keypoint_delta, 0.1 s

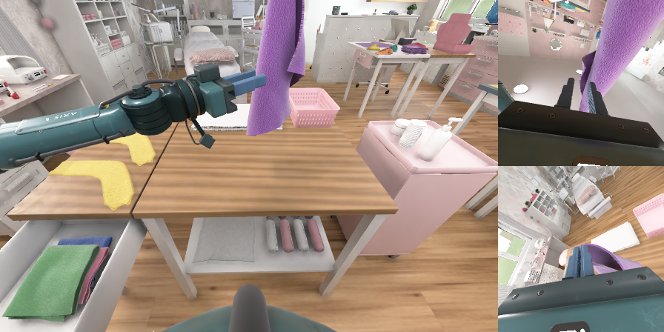R 71 -102 504, -34 34 88, 87 46 15, 3. L 11 121 415, 85 -10 52, -53 2 85, 26. Base. Head 0 40. Camera 1281, 0 64 77, 100 0 0

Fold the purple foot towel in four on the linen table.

R500500500504502500496498499 L500500500500501500500501500 B500500500
